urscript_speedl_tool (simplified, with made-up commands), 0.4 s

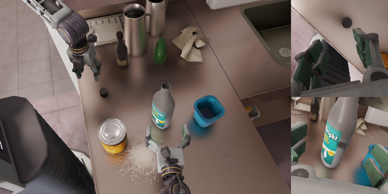R 76 776 321, -4 18 98, 100 1 4, 112. L -221 753 548, 0 100 1, 98 0 -18, 60. Camera 930, 0 86 50, 100 0 0

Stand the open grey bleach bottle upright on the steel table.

halt
